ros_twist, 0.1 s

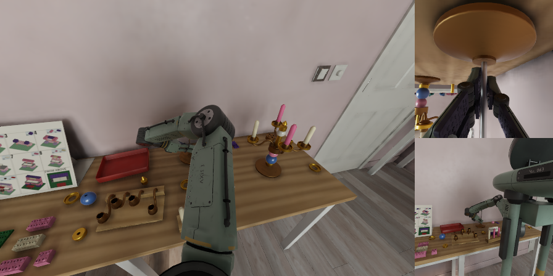R 826 -58 67, 21 -79 -58, 97 26 0, 7. Base. Camera 242 -19 561, 78 -18 -59, -22 -98 0

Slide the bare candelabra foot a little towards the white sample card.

twist: {linear: {x: -0.078, y: 0.013, z: 0.040}, angular: {x: 0.00, y: 0.00, z: 0.00}}
gripper: {position: 0.000}
cmd_vel: {linear: {x: 0.000, y: 0.000}, angular: {z: 0.00}}
